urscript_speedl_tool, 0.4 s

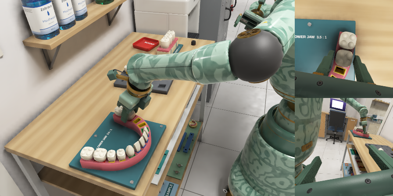R 413 453 1028, -49 10 -87, -82 -41 41, 110. L -93 528 603, -30 93 20, 57 1 82, 45. Camera 589, -4 61 79, 100 7 0

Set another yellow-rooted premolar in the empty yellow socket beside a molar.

speedl(in_tool([0.000, 0.000, 0.000, 0.00, 0.00, 0.00]), a=5) # right
rq_move(0) # right
speedl(in_tool([0.045, 0.016, -0.080, 0.00, -0.01, -0.01]), a=5) # left
rq_move(150) # left
